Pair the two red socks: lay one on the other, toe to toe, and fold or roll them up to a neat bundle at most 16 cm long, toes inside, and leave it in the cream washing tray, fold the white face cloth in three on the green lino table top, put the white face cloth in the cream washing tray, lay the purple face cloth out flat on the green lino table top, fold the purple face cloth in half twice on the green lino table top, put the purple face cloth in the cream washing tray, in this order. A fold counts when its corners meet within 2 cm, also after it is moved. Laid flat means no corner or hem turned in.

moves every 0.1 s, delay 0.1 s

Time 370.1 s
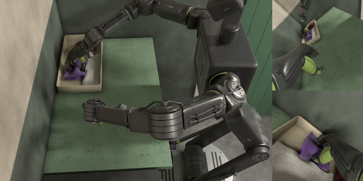C547 R419764533496600500400496496034t515523624i521571625m504572625r488567621l473568609e509692570 L458743439499600509520509402050t515486624i521421625m504421625r487420622l472418609e517664374

R498499500t500486500i500514500m500513500l500517499
R498499499i500512500m500511500r500512499
R498499500i499508500m500507500r500507499l500506499
R498500500500500499500
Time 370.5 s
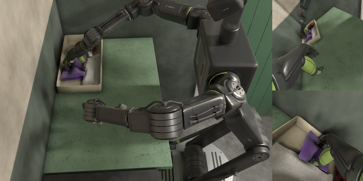C547 R418764533496600500400496496062t515509625i521586625m504586625r488582622l473586609e508693569 L458743439499600509520509402050t515486624i521421625m504421625r487420622l472418609e517664374

R498500500r500502500
R498499500
R498499500i501500500m500500501
R498500500t500502500m500501500r500497500l500497500
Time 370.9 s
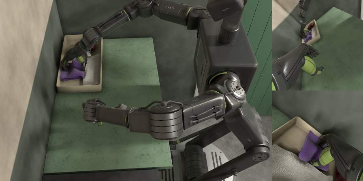C547 R416764533497600500400497495067t515507624i520590625m504589625r488586622l472589609e507693568 L458743439499600509520509402050t515486624i521421625m504421625r487420622l472418609e517664374

R498500500t500507500i500497500m500499500
R500499500500500499500t500511500i500494501m500497500l500497500
R501499500t500512499i500493500m500497500r500498500l500498500
Rt500506499m500497500r500497500l500497500
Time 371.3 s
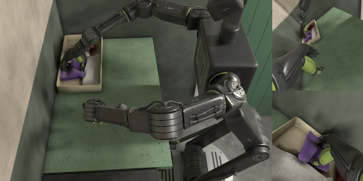C547 R415764533498600500400498496057t515515624i521586626m504587625r488584622l473586609e507694567 L458743439499600509520509402050t515486624i521421625m504421625r487420622l472418609e517664374

Ri500496500m500497500r500495500l500496500
Ri500497500m500496500r500495500l500495500
Rr500496500
Rt500499501r500497500
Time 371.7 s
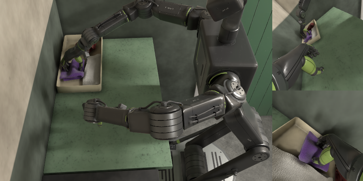C547 R415764533498600500400498495048t515519624i521582625m504583625r488579622l473580609e507694567 L458743439499600509520509402050t515486624i521421625m504421625r487420622l472418609e517664374

Rr500497500l500498500
R501498500r500498500l500499500
R502495500t500497500i500499500r500502500l500502500
R502491500t500495500i500501500m500501500r500506500l500506500
R502485500t500494500i500502500r500507500e499492500
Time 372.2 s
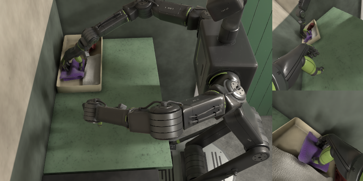C547 R415763533498600500400498496050t515516624i521581625m504582625r488578622l473580610e507693567 L458743439499600509520509402050t515486624i521421625m504421625r487420622l472418609e517664374

R502481501l500504500e500489500
R502479502r500502500
R503481507
R503480515t500499500
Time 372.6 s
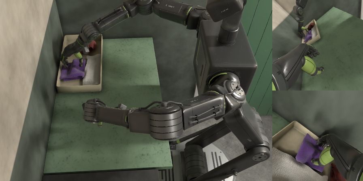C547 R415757534498600500400498496056t515512624i521583625m504582625r488583622l473585610e507689568 L458743439499600509520509402050t515486624i521421625m504421625r487420622l472418609e517664374

R504483524
R504485529500500499500
R504486533
R505486534500500499500
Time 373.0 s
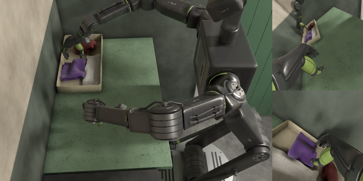C547 R416750543499600500400499495056t515511624i521583625m504583625r488583622l473585610e511687574 L458743439499600509520509402050t515486624i521421625m504421625r487420622l472418609e517664374

R504488534500499499500e507497510
R503492534
R502496534500498500500
R502499534500497500500
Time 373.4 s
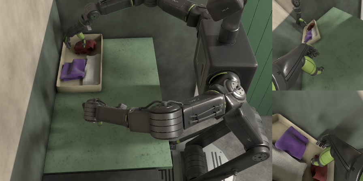C547 R417745558500600500400500494057t515511624i521583625m504583625r488583622l473585610e515686579 L458743439499600509520509402050t515486624i521421625m504421625r487420622l472418609e517664374

R501498529500497500500
R501499521
R501499511
R502499503
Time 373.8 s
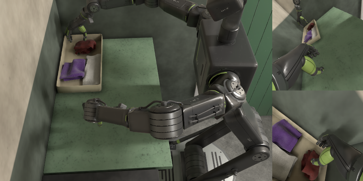C547 R417745570500600500400500491057t515511624i521583625m504583625r488583622l473585610e517689582 L458743439499600509520509402050t515486624i521421625m504421625r487420622l472418609e517664374

hold
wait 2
L501499500
hold
R501498498
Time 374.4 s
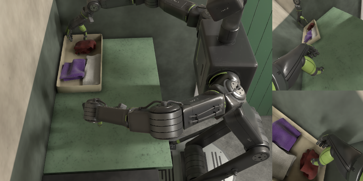C547 R418745571500600500400500491057t515511624i521583625m504583625r488583622l473585610e517689582 L458743439499600509520509402050t515486624i521421625m504421625r487420622l472418609e517664374

hold
hold
hold
R501499494500500499500t500511500i500489500m500490500r500489500l500491500
R500500487499500498500t500512500i500488500m500488500r500488500l500489500
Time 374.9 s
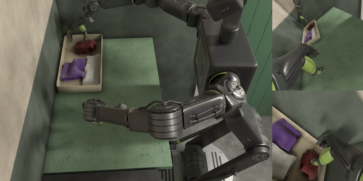C547 R417745571500600500400500491057t515511624i521583625m504583625r488583622l473585610e517689582 L458743439499600509520509402050t515486624i521421625m504421625r487420622l472418609e517664374

R499500480498501497500t500512500i500488500m500488500r500488500l500490499
R499501476497502495500t500510500i500489500m500489500r500489500l500490500
R498501473497502495500t500509500i500495500m500496500r500495500l500496500
R499501473497502495500t500504500i500495500m500495500r500495500l500495500e487497481
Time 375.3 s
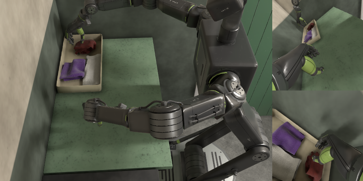C547 R417746563505600497400505492029t515524625i521569626m504569625r488569622l473572609e514689578 L458743439499600509520509402050t515486624i521421625m504421625r487420622l472418609e517664374

R499501474497502495500t500500499m500500501l500496500
R499501474497502495500t500506498i500494499m500497500
R499502474497502495500t500500499i500499500m500499500
R499502474498501496500t501507499i500496499m500498499
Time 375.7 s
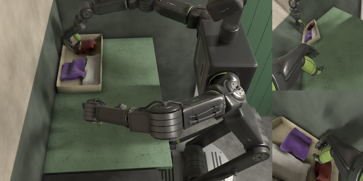C547 R416747550514599491401513495017t515531624i521562625m504565625r488564622l473566609e508689568 L458743439499600509520509402050t515486624i521421625m504421625r487420622l472418609e517664374

R500505478498501497500t501513497i500494498m500496499
R502508482t501516495i499492497m500496498
R503510485t499495502i500504501m500500501
R503511488m500502501
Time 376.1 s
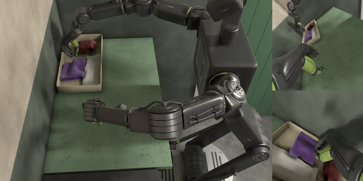C547 R415749541518598489402517496002t516542621i521556623m504561624r488564622l473566609e505690564 L458743439499600509520509402050t515486624i521421625m504421625r487420622l472418609e517664374

R503512490
R503511492
R503510495
R503510498
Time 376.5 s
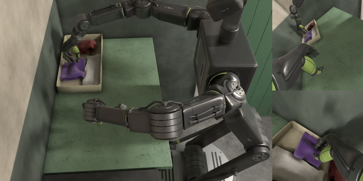C547 R416755537518598489402517496017t515531625i521563625m504563625r488564622l473566609e505692563 L458743439499600509520509402050t515486624i521421625m504421625r487420622l472418609e517664374

R503510500
R503510501
R503509501
R503509500
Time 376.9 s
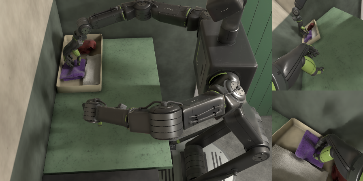C547 R417760537518598489402517496017t515531625i521563625m504563625r488564622l473566609e505695563 L458743439499600509520509402050t515486624i521421625m504421625r487420622l472418609e517664374

R502508500
R502507500
Rm500502501
R503504499
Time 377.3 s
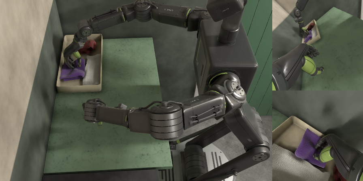C547 R417763537517598489401516496016t515531625i521563625m504562624r488564622l473566609e505696563 L458743439499600509520509402050t515486624i521421625m504421625r487420622l472418609e517664374

Rm500503501
R502501500
Ri500501500
Rm500503502
Rm500504502
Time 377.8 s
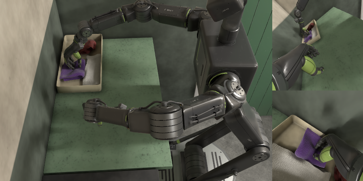C547 R417764537517598489401517496017t515530625i521563625m504562625r488564622l473566609e505697563 L458743439499600509520509402050t515486624i521421625m504421625r487420622l472418609e517664374

Rr499500500
hold
R502498499
R502493500
R502487500r500501500e499490499
R502481500e498487499
R502477502r501500500e501488502
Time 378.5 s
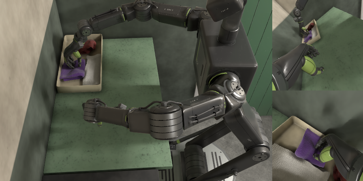C547 R417760537517598489402517496019t515530625i521564625m504565626r487564622l473566609e505693564 L458743439499600509520509402050t515486624i521421625m504421625r487420622l472418609e517664374

R502477506501500502500m500498499e502492506
R502478514503500504500e506491511
R503479522504499507500e510488518
R504482530505499509500
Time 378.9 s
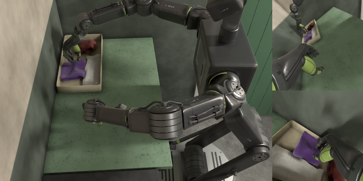C547 R417752539514599491401514496019t515530625i521564625m504564626r488564622l473566609e507689567 L458743439499600509520509402050t515486624i521421625m504421625r487420622l472418609e517664374

R503484534506499509500
R503487537505498507500
R503492537503498505500
R501496537501498503500
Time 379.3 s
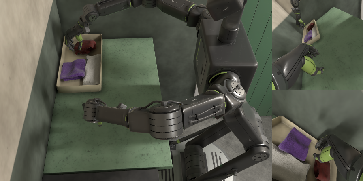C547 R418745554502600499400502495018t515530625i521564625m504564625r488564622l473566609e514686578 L458743439499600509520509402050t515486624i521421625m504421625r487420622l472418609e517664374

R501499535500497500500
R501499526500497500500
R502498517
R502499507
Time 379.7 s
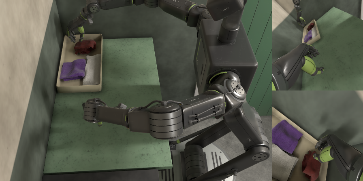C547 R417745569500600500400500491018t515530625i521564625m504564625r488564622l473566609e517688582 L458743439499600509520509402050t515486624i521421625m504421625r487420622l472418609e517664374

hold
hold
hold
R503498498501501502500t500494500i500505500m500505500r500506500l500506500e500495501
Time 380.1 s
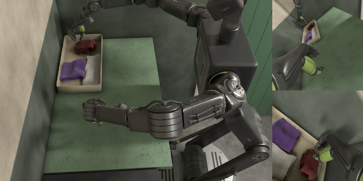C547 R417745571500600500400500490018t515530625i521564625m504564625r488564622l473566609e517689582 L458743439499600509520509402050t515486624i521421625m504421625r487420622l472418609e517664374

R505498496501503504500t500484500i500516500m500515500r500511500l500513500
R509499494501505507500r500511500l500513500
R512500491501507510500i500510500m500510500r500511500l500510500
R514501488500508512500
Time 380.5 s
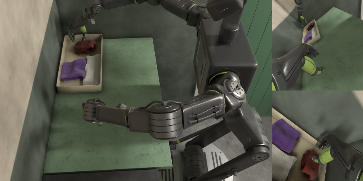C547 R419745570494600502400494495043t515518625i521576625m504576626r488573622l473577610e520686585 L458743439499600509520509402050t515486624i521421625m504421625r487420622l472418609e517664374

R515502487500508512500
R515502487501508512500
R514502487501508513500
R513501488501508513500
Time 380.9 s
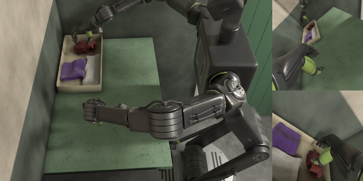C547 R424746565477597505403476506050t515514625i521579625m504579625r488580622l473582610e528686592 L458743439499600509520509402050t515486624i521421625m504421625r487420622l472418609e517664374

R513501488501508513500
R513501488501508513500
R512501489500508512500e500510500
R509500492500506509500e499507499
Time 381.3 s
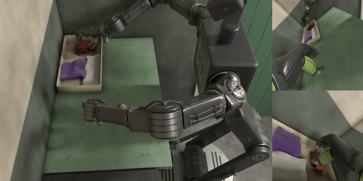C547 R429747560459591510411458517050t515514625i521579625m504579625r488580622l473582610e531692595 L458743439499600509520509402050t515486624i521421625m504421625r487420622l472418609e517664374

R506499494500503505500
R503499498500502502500
hold
R501499500
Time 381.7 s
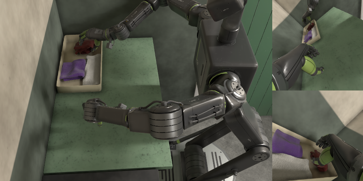C547 R431747558452587513416450523050t515514625i521579625m504579625r488580622l473582610e531695595 L458743439499600509520509402050t515486624i521421625m504421625r487420622l472418609e517664374

hold
R502498498500499500500t500495500i500505500m500505500r500505500l500505500
R504496494500498499500t500485500i500515500m500515500r500515500l500513497
R506493489500497497500
R510489479500494495500
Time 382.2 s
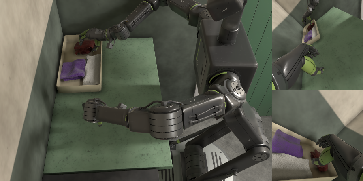C547 R432747557452587512416451522061t515509625i521585626m504585626r488586622l473587609e531694595 L458743439499600509520509402050t515486624i521421625m504421625r487420622l472418609e517664374

R514486470499492493500
R516484467498491491500l500501500e496484497 Le499501501
R517483466499490491500
R519484466499490491500
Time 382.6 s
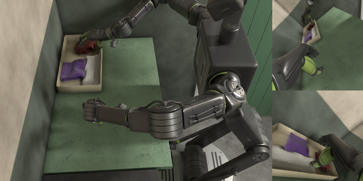C547 R438741544462592505408462511079t515499625i521594625m504594625r488595622l473595607e530688594 L458743439499600509520509402050t515486624i521421625m504421625r487420622l472418609e517664374

R522487467499490491500l500501500
R527489469500490491500
R530492472500490491500e499487498
R532493473500491491500
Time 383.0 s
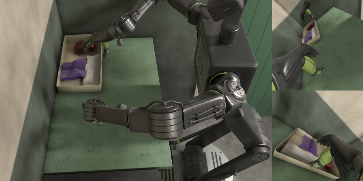C547 R448737531473596501404473499080t515499625i521594625m504594625r488595622l472596607e529684593 L458743439499600509520509402050t515486624i521421625m504421625r487420622l472418609e517664374

R533494473501491492500
R531495474501491492500
R528494476501491492500
R521495482500493494500
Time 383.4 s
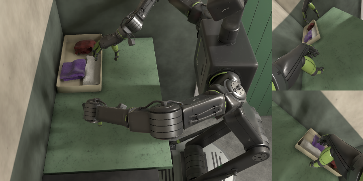C547 R463734518486599499402486483080t515499625i521594625m504594625r488595622l473596607e528679591 L458743439499600509520509402050t515486624i521421625m504421625r487420622l472418609e516664374

R515497488500496496500
R508498495
hold
R501499500
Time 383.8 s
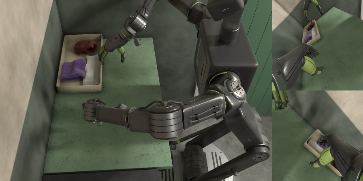C547 R469733513491600498403491478080t515499625i521594625m504594625r488595622l473596607e527678591 L458743439499600509520509402050t515486624i521421625m504421625r487420622l472418609e516664374

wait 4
R500499501
hold
hold
hold
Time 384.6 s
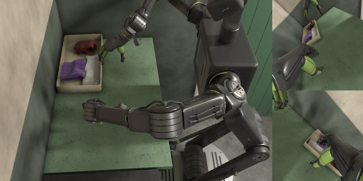C547 R468733514491600498403491478080t515499625i521594625m504594625r488595622l473596607e527678591 L458743439499600509520509402050t515486624i521421625m504421625r487420622l472418609e516664374

hold
hold
hold
hold
